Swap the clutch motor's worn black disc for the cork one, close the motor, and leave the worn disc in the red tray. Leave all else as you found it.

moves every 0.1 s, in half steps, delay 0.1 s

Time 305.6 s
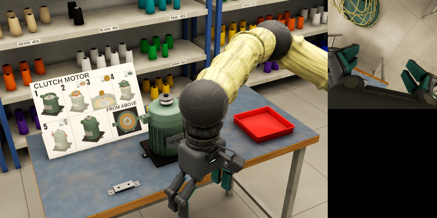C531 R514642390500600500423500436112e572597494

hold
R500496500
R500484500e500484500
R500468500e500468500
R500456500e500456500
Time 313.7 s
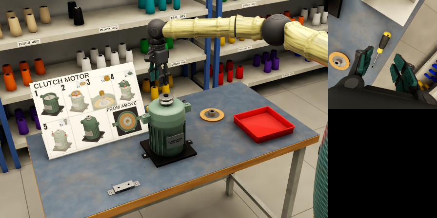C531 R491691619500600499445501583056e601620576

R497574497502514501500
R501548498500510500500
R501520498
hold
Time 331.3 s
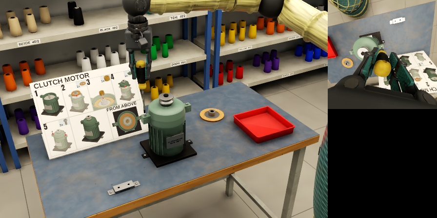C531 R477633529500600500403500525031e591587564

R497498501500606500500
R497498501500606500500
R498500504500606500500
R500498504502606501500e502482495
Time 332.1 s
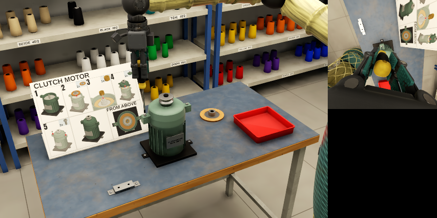C531 R477633530500600500527500596031e592577561

R504498502500608500500
R504498502500606500500
R504498502501606498500e504476491
R504500500500606500500
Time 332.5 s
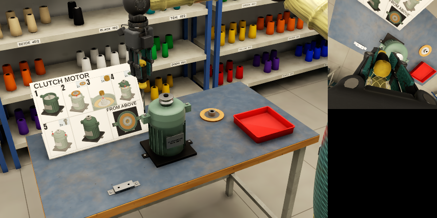C531 R478633531500600500593500538031e594571559

R504500500500606500500
R505498498500606500500
R504498495501606498500
R502498495500606500500e501468483
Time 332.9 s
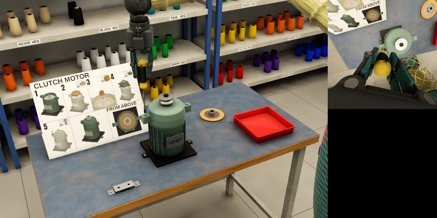C531 R479633530500600500592500460031e595564556

R502502496500584500500
R502504501500540500500
R502504501500510500500
hold
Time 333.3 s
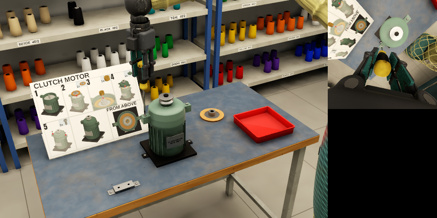C531 R479634530500600500577500436031e595561555

hold
hold
R500500500
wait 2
R500500500
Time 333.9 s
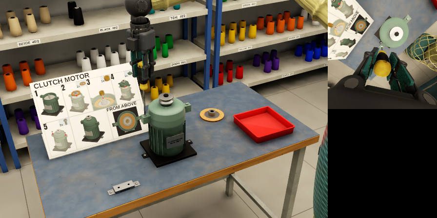C531 R479634530500600500577500436031e595561555

R499506502
R499510502500494500500
R499508502500456500500
R497504501500416500500
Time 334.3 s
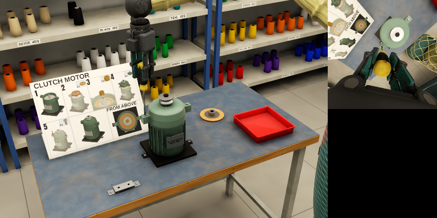C531 R479635531500600500589500455031e595563556

R496504500500396500500
R495504502500392500500
R496504500500392500500e494540517
R495504498500392500500
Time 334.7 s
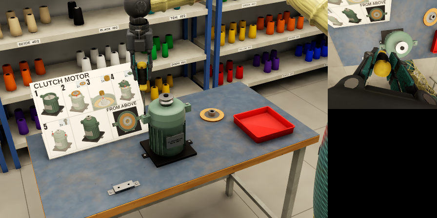C531 R478635531500600500598500522031e594570559

R495504496500392500500
R495504496500392500500
R496504494498392499500
R496504494498392499500
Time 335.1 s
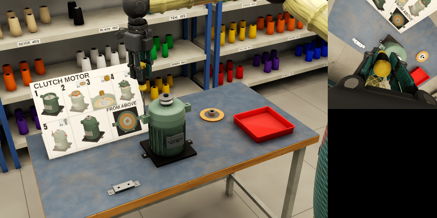C531 R477635531500600500543500590031e592576561

R499504493498392499500
R499504493498392499500e495534511
R501504494498392499500
R501504494498392499500
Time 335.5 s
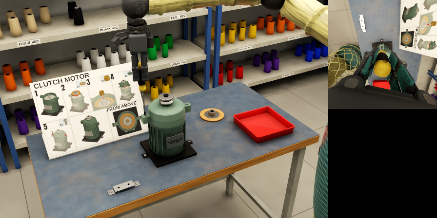C531 R477635530500600501475499597031e591581562

R502504495498392499500
R503504493498392499500
R502504495498392499500
R504504495498392499500e499528508
